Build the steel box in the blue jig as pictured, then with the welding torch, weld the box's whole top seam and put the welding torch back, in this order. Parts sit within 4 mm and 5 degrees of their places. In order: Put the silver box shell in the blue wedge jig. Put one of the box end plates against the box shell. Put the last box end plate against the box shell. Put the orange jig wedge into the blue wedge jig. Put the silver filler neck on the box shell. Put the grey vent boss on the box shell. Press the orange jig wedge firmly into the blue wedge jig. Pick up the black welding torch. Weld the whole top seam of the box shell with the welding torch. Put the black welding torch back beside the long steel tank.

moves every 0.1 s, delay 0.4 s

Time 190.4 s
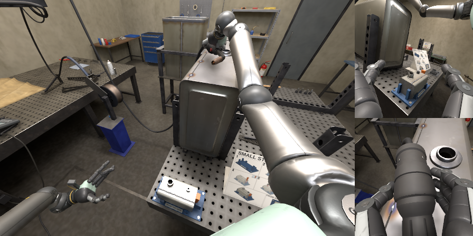C542 R552544461504554584600500495066t500458644i523539647m500541647r477534647e566558336 L422651310592473528525485404110t500564645i523398629m500437647r477398629e379603239 E480541

R499514493
R499510494500500500500
R500505494
R500503494
R500499494
hold
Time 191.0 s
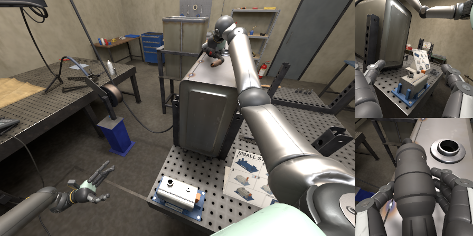C542 R552550460504557582600501494066t500458644i523539647m500541647r477534647e565561336 L422651310592473528525485404110t500564645i523398629m500437647r477398629e379603239 E480541

hold
hold
Rt500533492i500485498m500483497r500483496
R500498496499501500500t500516498i500493499m500492499r500492499
R500497496t500499500i500500501m500500501r500500501
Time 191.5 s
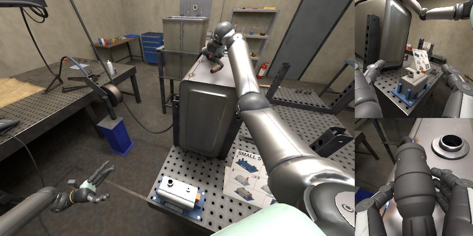C542 R552553460504556583600501495066t500458644i523539647m500541647r477534647e566565336 L422651310592473528525485404110t500564645i523398629m500437647r477398629e379603239 E480541

Ri500501500m500501500r500501500
hold
R499500496499500500500t500501500i500502500m500501500r500499499
Rt500499500i500502500m500502500
Rt500496500i500506500m500505500r500502499
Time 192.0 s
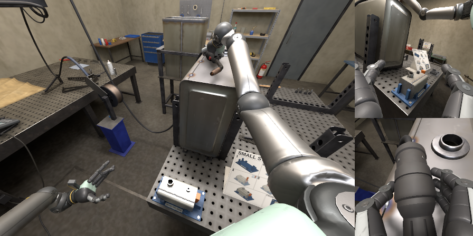C542 R552554460504557582600500494068t500457644i523539647m500542647r477536648e566564336 L422651310592473528525485404110t500564645i523398629m500437647r477398629e379603239 E480541

Rt500492500i500509500m500508499r500510499
Rt500489500i500511499m500510499r500516498
R500500498t500489500i500511500m500511499r500517499
Ri500509500r500510500
Rt500496500m500504500
